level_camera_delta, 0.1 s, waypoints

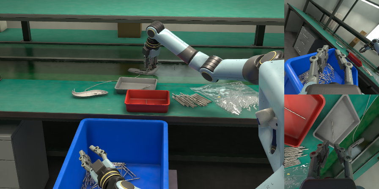R 34 678 1720, -12 93 34, -60 -34 73, 16. L -165 671 973, -50 -2 86, 74 -54 41, 20. Camera 822, 0 43 90, 100 0 0

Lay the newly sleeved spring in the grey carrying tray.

done
